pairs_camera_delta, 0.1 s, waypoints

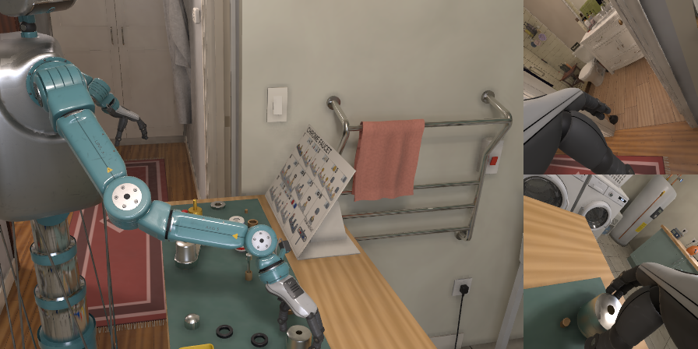R 78 342 1071, -2 92 39, 72 28 -63, 69, tips 15 5 125, 24 89 126, 7 89 126. L -479 -128 1851, -2 92 39, -71 27 -66, 96, tips 15 12 123, 21 -106 124, 4 -106 125. Base. Camera 780, 2 -92 -39

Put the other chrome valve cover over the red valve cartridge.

R: position x=+0 y=+0 z=+0 rotation rx=+0.0 ry=+0.0 rz=-0.1 grip=-6 thumb thumb_x=+0 thumb_y=+3 thumb_z=+0 index index_x=+0 index_y=-3 index_z=+0 middle middle_x=+0 middle_y=-5 middle_z=+0 | L: position x=+0 y=+0 z=+0 | base forward=+0 left=+0 turn_left=+0.0
